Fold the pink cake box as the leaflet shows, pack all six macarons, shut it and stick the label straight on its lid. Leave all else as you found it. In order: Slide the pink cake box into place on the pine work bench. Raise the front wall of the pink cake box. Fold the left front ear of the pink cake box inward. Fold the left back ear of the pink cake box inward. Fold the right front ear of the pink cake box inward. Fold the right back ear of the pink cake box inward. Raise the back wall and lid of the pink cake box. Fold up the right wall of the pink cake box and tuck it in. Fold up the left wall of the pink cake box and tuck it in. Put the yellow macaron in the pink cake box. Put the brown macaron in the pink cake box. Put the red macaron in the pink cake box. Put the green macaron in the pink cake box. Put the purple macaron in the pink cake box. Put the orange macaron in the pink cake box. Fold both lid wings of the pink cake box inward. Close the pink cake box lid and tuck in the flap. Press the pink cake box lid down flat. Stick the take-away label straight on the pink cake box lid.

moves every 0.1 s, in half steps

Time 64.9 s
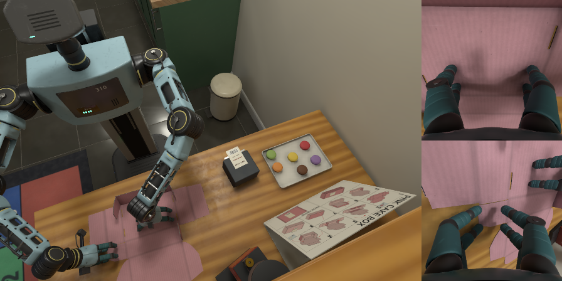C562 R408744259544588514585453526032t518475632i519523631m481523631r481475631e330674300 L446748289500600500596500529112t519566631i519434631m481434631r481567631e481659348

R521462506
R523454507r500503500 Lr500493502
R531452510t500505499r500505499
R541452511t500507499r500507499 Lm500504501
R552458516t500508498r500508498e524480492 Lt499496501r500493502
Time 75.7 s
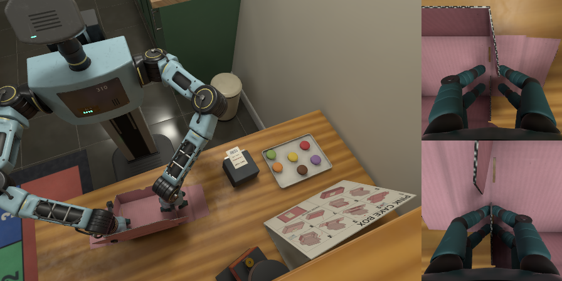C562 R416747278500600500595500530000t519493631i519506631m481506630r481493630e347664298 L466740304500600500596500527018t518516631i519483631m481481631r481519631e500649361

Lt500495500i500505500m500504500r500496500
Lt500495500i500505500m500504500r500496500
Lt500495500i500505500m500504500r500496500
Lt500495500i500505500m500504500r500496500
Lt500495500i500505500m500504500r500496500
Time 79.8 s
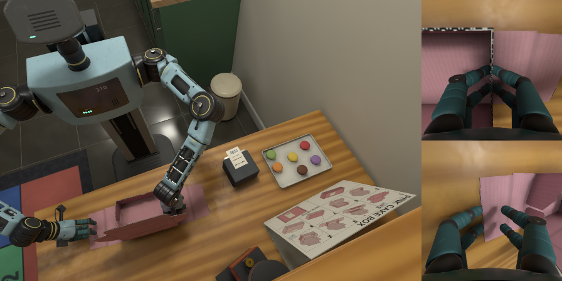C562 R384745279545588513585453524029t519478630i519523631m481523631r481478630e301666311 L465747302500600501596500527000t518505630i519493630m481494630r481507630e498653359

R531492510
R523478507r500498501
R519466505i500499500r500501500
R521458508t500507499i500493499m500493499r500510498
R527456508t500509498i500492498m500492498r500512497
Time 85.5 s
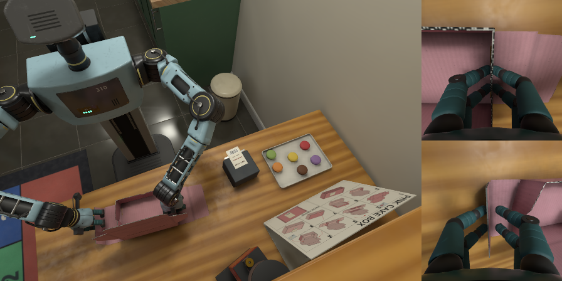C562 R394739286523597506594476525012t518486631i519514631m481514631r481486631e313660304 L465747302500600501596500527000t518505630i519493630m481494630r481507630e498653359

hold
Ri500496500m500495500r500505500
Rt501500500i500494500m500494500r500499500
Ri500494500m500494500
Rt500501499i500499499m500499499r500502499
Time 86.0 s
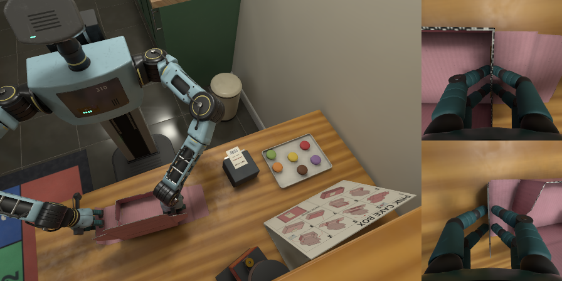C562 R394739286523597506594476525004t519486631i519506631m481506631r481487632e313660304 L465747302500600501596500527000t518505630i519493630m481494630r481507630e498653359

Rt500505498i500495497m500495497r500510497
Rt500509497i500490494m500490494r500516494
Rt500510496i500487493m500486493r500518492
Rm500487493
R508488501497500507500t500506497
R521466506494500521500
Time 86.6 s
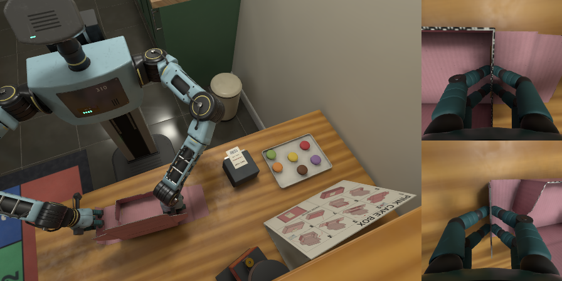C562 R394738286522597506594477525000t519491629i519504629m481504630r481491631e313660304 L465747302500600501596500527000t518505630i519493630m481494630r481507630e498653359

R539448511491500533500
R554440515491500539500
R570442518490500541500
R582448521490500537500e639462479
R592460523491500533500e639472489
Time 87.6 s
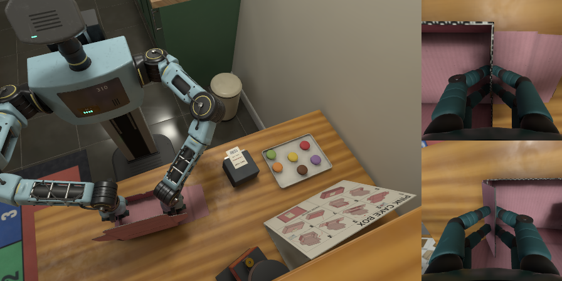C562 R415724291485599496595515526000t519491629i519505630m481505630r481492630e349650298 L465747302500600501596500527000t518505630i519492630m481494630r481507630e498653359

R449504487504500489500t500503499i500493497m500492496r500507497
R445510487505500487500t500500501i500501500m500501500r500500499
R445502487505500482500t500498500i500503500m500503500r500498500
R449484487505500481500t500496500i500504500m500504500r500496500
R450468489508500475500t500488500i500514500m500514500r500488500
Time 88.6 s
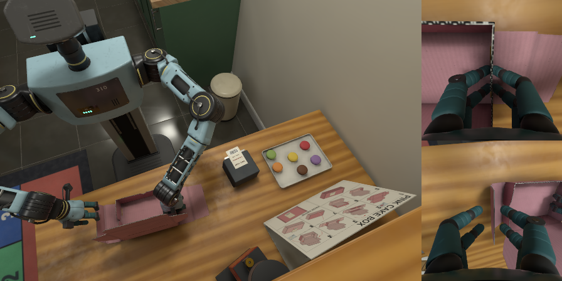C562 R393720288525597506593475525028t519478631i519522631m481522631r481478631e307654307 L465747302500600501596500527000t518505630i519493630m481494630r481507630e498653359

R450520507512500458500t500494500i500506500m500506500r500494500
R464530505512500458500
R480540503512500458500
R491548501512500458500m500502500
R498552499510500457500t500498500i500503500m500503500r500497500
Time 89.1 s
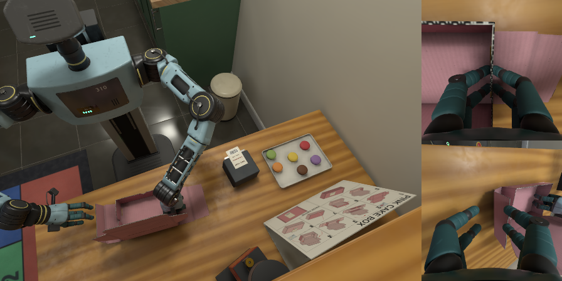C562 R386726289553583515580444522040t519472631i519528631m481528631r481472631e293661318 L465747302500600501596500527000t518505630i519493630m481494630r481507630e498653359

R500552500510502457500m500502500
R506552502510502457500
R512550502510502457500
R513542501507502464500
R508526501504502478500
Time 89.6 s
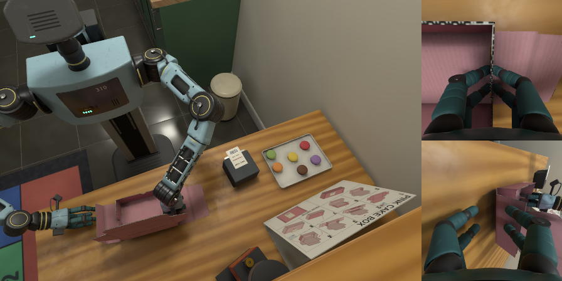C562 R388736290576561521559421516043t519470631i519530631m481530631r481470631e292668320 L465747302500600501596500527000t518505630i519493630m481494630r481507630e498653359

R506510502502500490500
hold
hold
hold
R532496506503500493500
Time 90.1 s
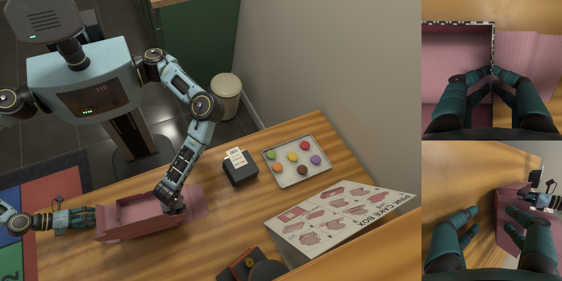C562 R388738290579558521556418515043t519470631i519530631m481530631r481470631e292669320 L465747302500600501596500527000t518505630i519493630m481494630r481507630e498653359

R562492511505498487500i500499500m500499500r500501500e526514476
R584484515503498486500t500504500i500493499m500493499r500507499e536512467
R588478517t500509498i500486497m500485497r500515497
R579476518498500510500t500516495i500476492m500476492r500524492
R566476519494500526500t500521493i500471488m500470488r500530488
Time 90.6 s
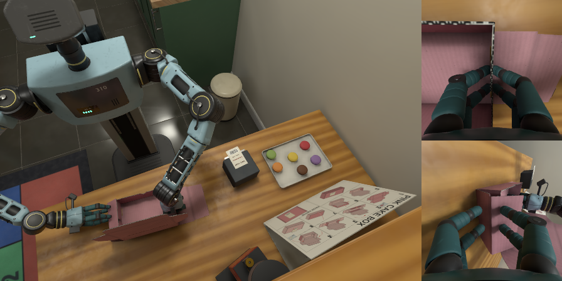C562 R403734293582553523551415514022t519479629i519517628m481517628r481483628e299671314 L465747302500600501596500527000t518505630i519493630m481494630r481507630e498653359

R554480515491500535500t500496502i500508503m500509503r500492503
R544486513488500536500m500521507r500481507
R529492507492500527500m500519506r500481506
Rm500508501r500488502
Rm500501500r500493501
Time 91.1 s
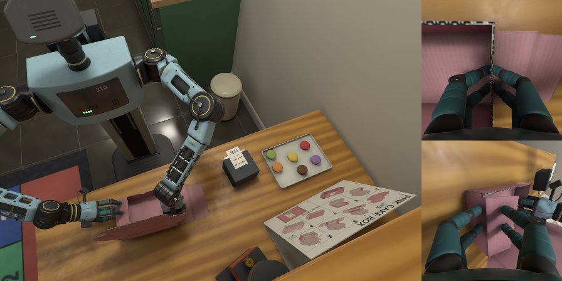C562 R411732295569570520568429519031t519476631i519523631m481525631r481475631e307662307 L465747302500600501596500527000t518505630i519493630m481494630r481507630e498653359

Rr500498500
Rr500501499
Ri500501500r500503499
R504502501497500507500t500503500i500495499m500495499r500506499
R505506504494500521500t500509498i500485496m500486496r500514496e532462483 Le497508497
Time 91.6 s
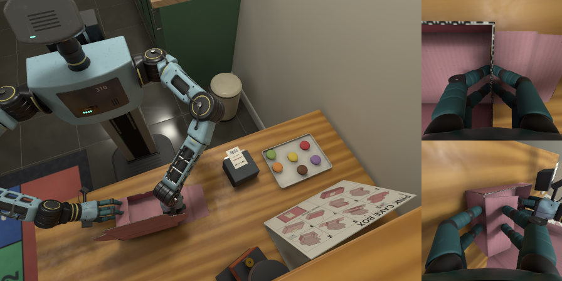C562 R411732295567572519569431520030t519477631i519523631m481523631r481476631e308661306 L465747302500600501596500527000t518505630i519493630m481494630r481507630e498653359

R508510507491500535500t500509497i500485495m500485495r500514496
R507512509488500542500t500502499i500495499m500496499r500504499
R509512510487500544500t500502500i500499500m500499500r500503500e570456474
R508514512487500544500i500501501m500500501e569466477
R509516510489500545500
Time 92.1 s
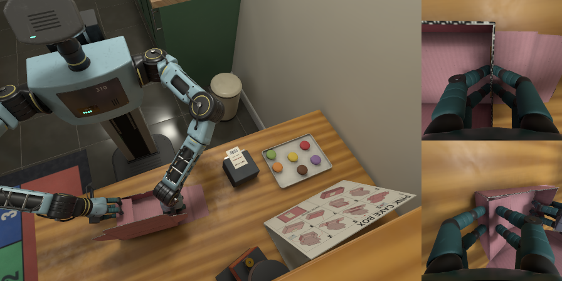C562 R411735297542590512586456524015t518482629i519514628m481514628r481483629e320651301 L465747302500600501596500527000t518505630i519493630m481494630r481507630e498653359

R509520510489500545500t500500501i500502501m500501501r500501500
R510522508487500544500t500499501i500503502m500503502r500499501
R510524506487500544500t500498501i500504502m500504501r500498501
R511528504487500544500m500503501r500497501
R509534504489500541500t500499500
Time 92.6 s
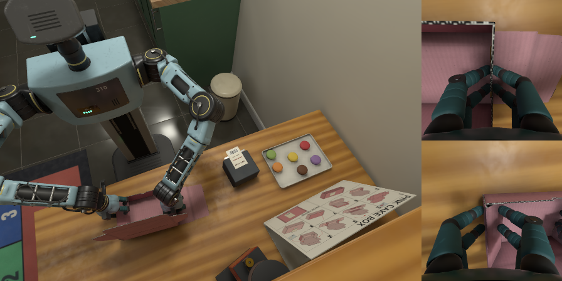C562 R413740297512599504596488527022t518480631i519518631m481518630r481480630e339646298 L465747302500600501596500527000t518505630i519493630m481494630r481507630e498653359

R507530503490500532500i500501500m500502500
R504520501495500519500i500501500r500499500
Ri500501500m500501500
Rt500499500m500501501
hold
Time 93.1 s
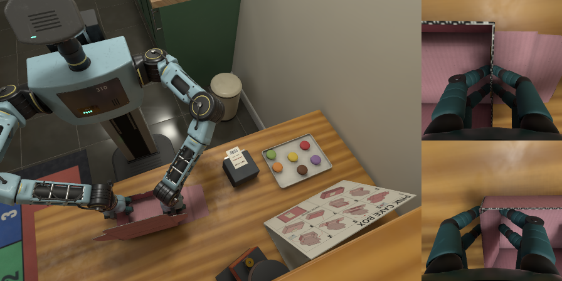C562 R413743298500600500596500527025t518479631i519520631m481520631r481478631e348647298 L465747302500600501596500527000t518505630i519493630m481494630r481507630e498653359

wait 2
Rt500501500
R500502500
R498502499
Rr500499500
hold
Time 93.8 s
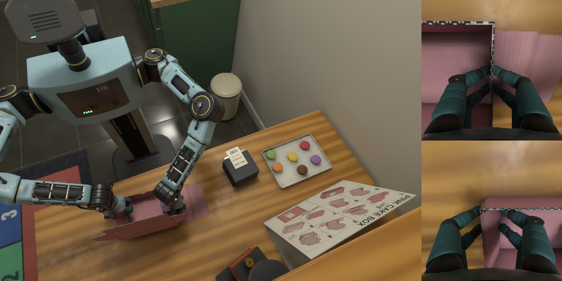C562 R413743298500600500596500527025t518479631i519520631m481521631r481478631e348647298 L465747302500600501596500527000t518505630i519493630m481494630r481507630e498653359

hold
Rt500501500i500498500m500498500r500502500
R497502501t500505499i500493498m500493498r500508499
R496502500499500502500i500492498m500492498
R496502500t500506498i500491497m500491497r500508498
R496500500t500506498i500490497m500491497r500508497e494510498
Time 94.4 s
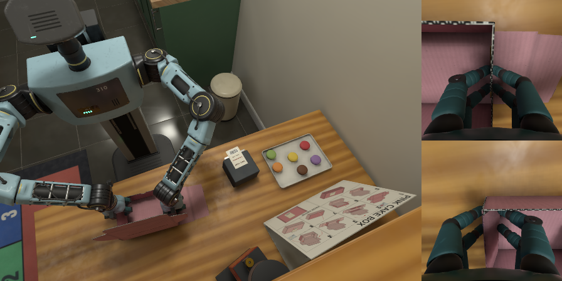C562 R412743298500600500596500527018t518483630i519517630m481517630r481483630e348647298 L465747302500600501596500527000t518505630i519493630m481494630r481507630e498653359

R496500500t500506498i500490497m500491497r500509497e486514497
R494500500t500506499i500490497m500491497r500509497
R493502502t500506498i500490496m500491496r500509497
R495502502499500502500i500489496m500490496r500509497
R495502502t500504498i500488495m500490496
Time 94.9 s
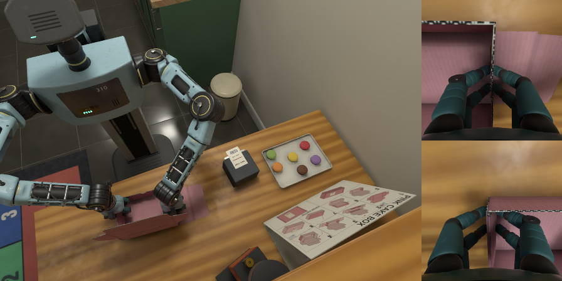C562 R411744297499600500596501527009t518488629i519513629m481513629r481488628e346649298 L465747302500600501596500527000t518505630i519493630m481494630r481507630e498653359

R495500502
R495500502i500490496
R496500500t500502500
hold
R497500501
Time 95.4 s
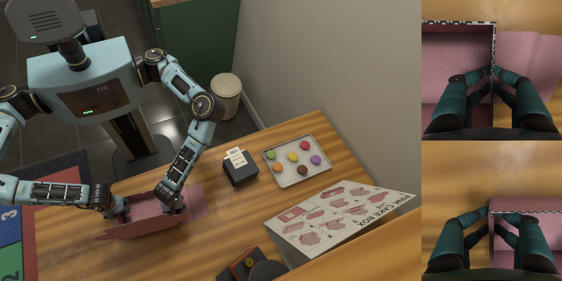C562 R410744297499600500596501527005t518489628i519510629m481510629r481490628e346649298 L465747302500600501596500526000t518505630i519493630m481494630r481507630e498653359

hold
hold
hold
L500500500500500500500
hold
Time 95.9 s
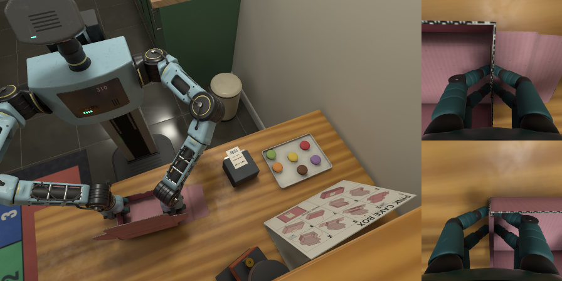C562 R410744297499600500596501527004t518490628i519510629m481510628r481490628e346649298 L465747302500600501596500526000t518505630i519492630m481494630r481507630e498653359

hold
hold
L499498502
L499498502500500500500
hold
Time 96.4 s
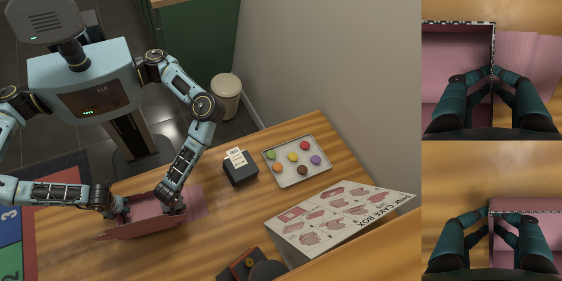C562 R410744297499600500596501527004t518490628i519510629m481510628r481490628e346648298 L465747302499600501596500526000t518505631i519492630m481494630r481507630e498653359

Ri500492496m500494498
hold
Lt500496499i500506498m500505498r500494498
Lt500501500i500500499m500501500r500499500
Lt500502500i500498500m500498500r500502500
Lt500504500i500496500m500496500r500504500
Lt500512500i500489500m500489500r500511500
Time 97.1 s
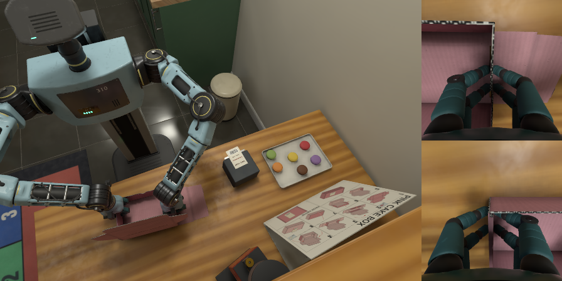C562 R410744297499600500596502527004t518489628i519510629m481509629r481490628e346648298 L465747302499600501596500527002t518508631i519490630m481492630r481510630e498653359

Lt500519499i500485500m500484500r500516500
Lt500520499i500489500r500512500
Lt500513499m500492500
Lt500501501m500497501
Lt500496501r500501501
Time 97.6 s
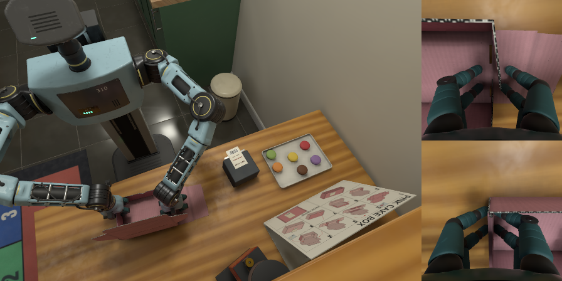C562 R410744297499600500596501527004t518489628i519509628m481509629r481490628e346648298 L465747302499600501596500526036t518529630i519477631m481477631r481524630e498653359

Lt500495501
Lm500499500
L499498502m500499500
L500494504
L500468504
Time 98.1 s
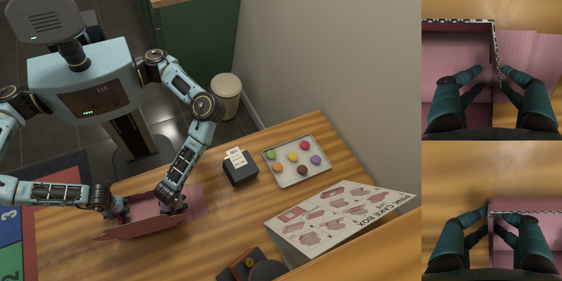C562 R410744297499600500596501527004t518489628i519509628m481509629r481490628e346648298 L465746302499600501596500526031t518524631i519476631m481476631r481524631e498653359

L501428503
Rt500502499 L499394502
L499378502e508442523
L487388495498500506500t500495500i500504501m500505500r500494500
L463414484495500518500
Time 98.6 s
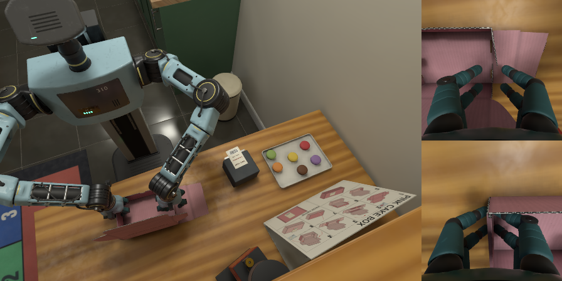C562 R410744297499600500596501527004t518489628i519509628m481509629r481490628e346648298 L465727302499600500596501527030t518523631i519477631m481477631r481523631e501643364

L444446474492500531500t500495500i500504500m500505500r500494500
L431474467491500539500t500495500i500505500m500505500r500494500
L426490465490498543500t500495500i500506500m500505500r500494500
L422498463490498543500t500495500m500505500r500494500e495538485
L414504462488500542500t500495500i500505500m500505500r500494500e490540481
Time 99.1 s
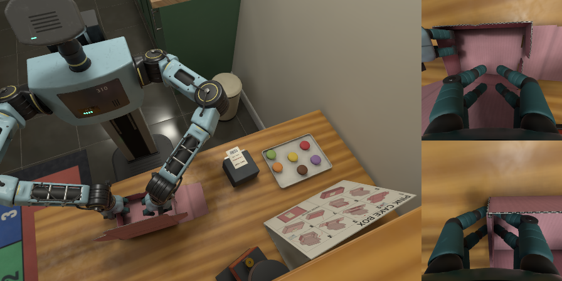C562 R410744297499600500596502527004t518489628i519509628m481509629r481490628e346648298 L450720295473596494592528526014t518515631i519484631m481485631r481514631e501647363

L404512459488500542500t500495500i500506500m500505500r500494500e483548476
L397520456489500541500t500495500i500506500m500505500r500494500e471554465
L389528455488500536500t500495500i500506500m500505500r500494500
L384532455489498534500t500495500i500506500m500505500
Ri500494497 L384534455490498532500t500496500i500505500m500505500
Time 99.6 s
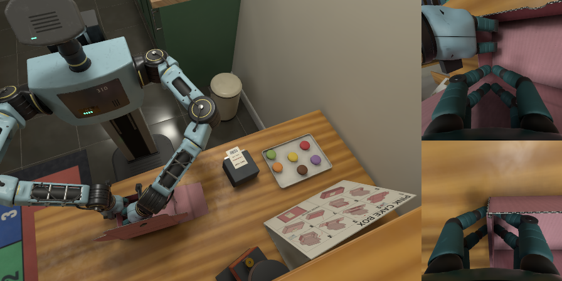C562 R410744297499600500596502527004t518489628i519509628m481509629r481490628e346648298 L428724285448584487581554523000t518507631i519492631m481491631r481506632e494658356

L405528463492498527500t500498499i500502499m500502499r500497499
L441518480494498517500t500495498i500507497m500506498r500493497
Rm500494497
hold
hold
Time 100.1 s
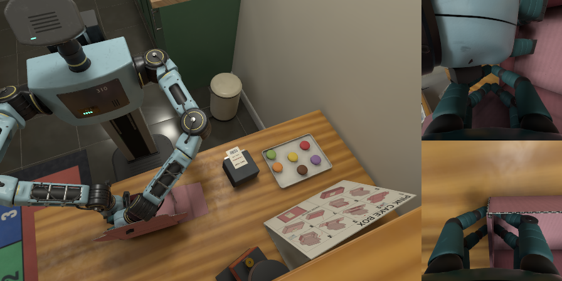C562 R410744297499600500596501527004t518489628i519509628m481509629r481490628e346648298 L416728279439577483574564521000t518505631i519493631m481493631r481505632e489665352

hold
Lt500497498i500506497
hold
L499498504
Li500505498
L500498504
Lm500505497r500495497
Lt500497499
Lm500504498
Lm500504498
L499500502t500497499i500504498
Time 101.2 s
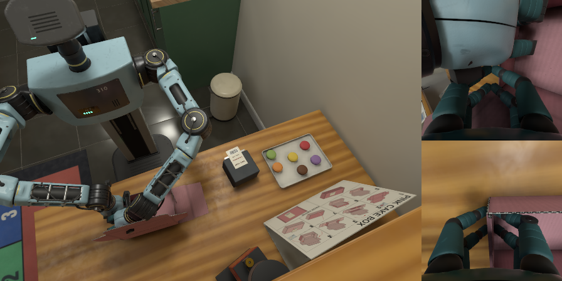C562 R410744297499600500596501527004t518489628i519509628m481509629r481490628e346648298 L416728280438577483574564521000t518506631i519493631m481493631r481505631e489665352

L499510504499500502500
L499520504499498502500t500498499e496508499
L502524505r500496498
L505524504m500504498
L507522505
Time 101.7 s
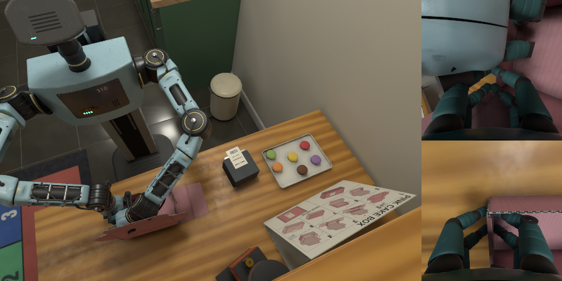C562 R410744297499600500596501527003t518489628i519508628m481509628r481490628e346649298 L416731280438576482573565522000t518505630i519492631m481492631r481504630e489667352

Rt500505499i500492497m500492497r500507498 L509526505t500496498i500510495m500509496r500492496
Rr500508498 L509530504t500495498i500515493m500514494r500489495
L509532504t500496498
L507528503m500517493
L506524502i500519492
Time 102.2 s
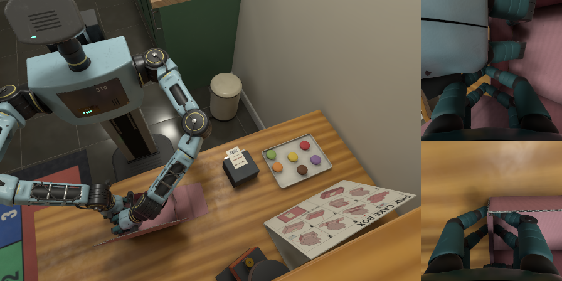C562 R410744298499600500596501527002t518490629i519508628m481509629r481490629e346649298 L417733281437576482573565522000t518497626i519488632m481488633r481496626e489669353

hold
Lt500501502
Li500519492m500518492r500497500
Lt500504503i500515495m500515494r500500502
hold
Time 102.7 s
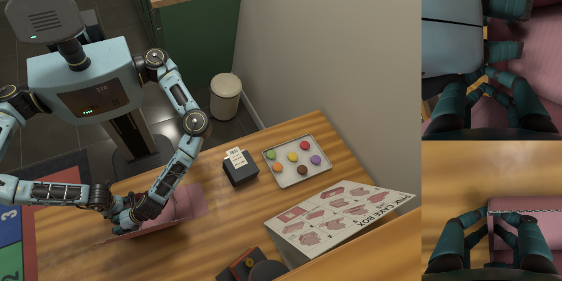C562 R410744298499600500596501527002t518490629i519508628m481509629r481490629e346649298 L418734281437576482573565522000t518496626i519487633m481487633r481495626e490669353

Rr500508496 Li500516494m500515494r500501502
Lr500500501
L502518501
L504522501
L504526501
hold
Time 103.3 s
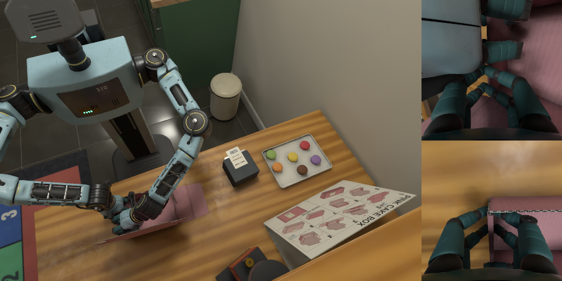C562 R410744298499600500596501527002t518490629i519508628m481509629r481490629e346649298 L418734281437576482572566522000t518495625i519487633m481486633r481494626e490670353

Lr500501502
hold
hold
L504528501
L506532502
hold
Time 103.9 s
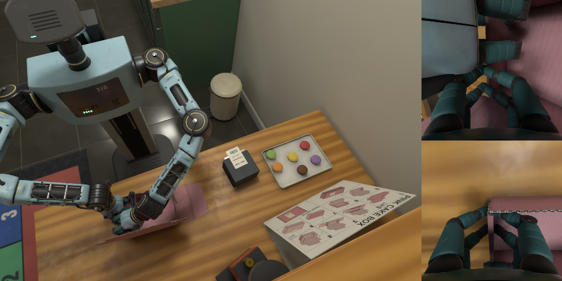C562 R410744298499600499596501527002t518490629i519508629m481509629r481491629e346649298 L418735281437575481572566521000t519494625i519485633m481485634r481493625e490670353

hold
hold
L500518500
L496508500
L492496499
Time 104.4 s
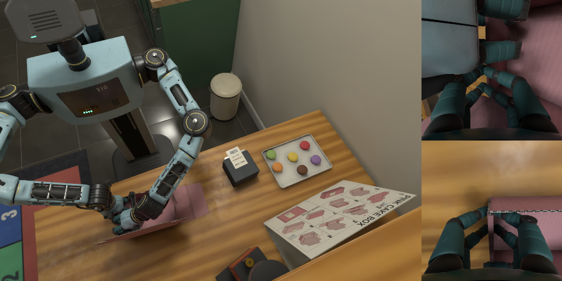C562 R410744298499600500596501527002t518490629i519508629m481509629r481491629e346649298 L418734281437575482572566522000t518494625i519486633m481485634r481493625e490670353

L490486498
L486468497499500497500e496474494
L485454499i500516494
L489460500t500499500i500516493m500516493r500497498
L495476502t500498500i500517493m500517493r500494497
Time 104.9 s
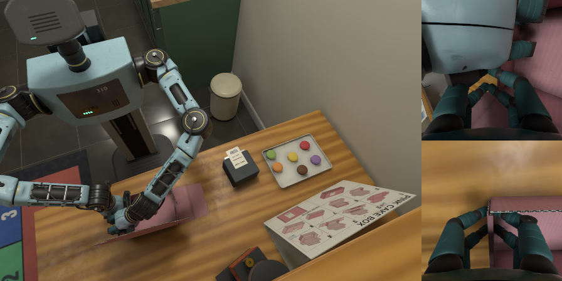C562 R410744297499600500596501527002t518490629i519508629m481509629r481491628e346648298 L416728280438576482573565522000t518500628i519490633m481489633r481499629e490665353

Lt500497500i500518492m500518492r500492496
Lt500497499i500518491
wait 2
Rt500502499i500496498m500496498r500504498 Lt500502502i500510496m500509496r500499500
Rt500501500i500500501m500499500r500499500 Lt500503502i500509496m500508497r500501500
Rt500498500i500502500m500502500r500498500 Lt500503501i500508495m500508496
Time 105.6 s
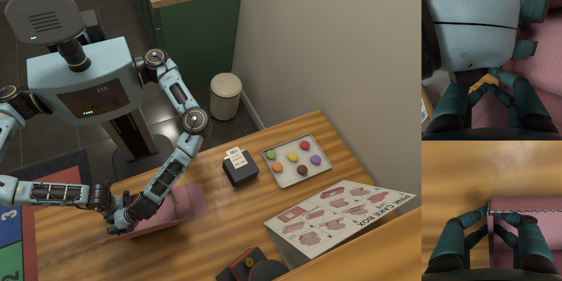C562 R410744297499600500596501527003t518490629i519509629m481509629r481490628e346648298 L416728280438576482573565521000t518500629i519490633m481489633r481501630e489665352

Rt500496500i500504500m500504500r500496500 Li500508496
Rt500496500m500504500 Lt500502500
Ri500503500r500497500
Rt500497501i500505501m500505501r500496501 Li500507497m500505498
Rt500496502i500506502m500505502r500496502 Lr500497498
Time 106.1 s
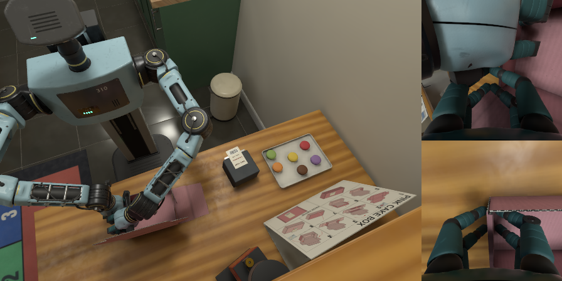C562 R410744297499600500596501527013t518485629i519514629m481514630r481485629e346648298 L416728280438576482573565521000t518503629i519491632m481491631r481504631e489665352

Rm500505501r500496502 Lt500501501i500506497
Rt500497501i500504501r500496502
hold
Rm500502500
Rt500499500r500499500
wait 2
Lm500504498
R499498504
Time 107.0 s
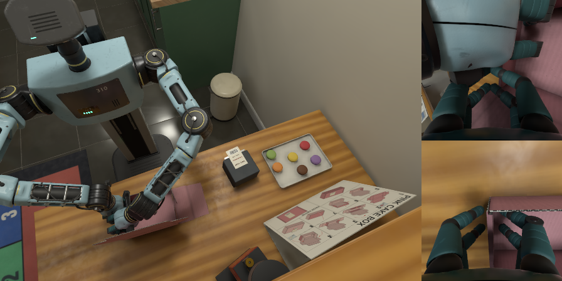C562 R410744297499600500596501527023t518480631i519520631m481520631r481480631e346648298 L416728280438576482573565521000t518505630i519492632m481491631r481504630e489665352

hold
Lr500497499
R499498502
Li500505497
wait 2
R499500502t500505500i500496500m500496500r500505500 L536488523503500493500t500502500i500503498m500502498r500500499
R499502502 L573478543505500487500t500510501i500494500m500494500r500508500
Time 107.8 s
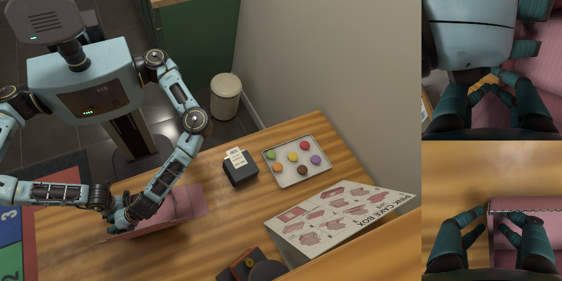C562 R410744297499600500596501527022t518481631i519519631m481520631r481481631e346648298 L417727281439577482574564522000t518505630i519492631m481491631r481505630e490664353

R500504504t500505500i500496500m500496500r500505500 L603474561505500482500t500518501i500485500m500486500r500518501e570454551
Rt500505500i500496500m500496500r500505500 L615476568505500482500t500518501i500483501m500484501r500519501e571454562
R500504504501498498500t500505500i500496500m500496500r500505500 L619484570506502483500t500511500i500488500m500489500e568464569
R499504502t500505500i500496500m500496500r500505500 L620492568506502485500r500506500e564478574
R497504501t500505500i500496500m500496500r500505500 L620502566506502490500i500498500e560490579
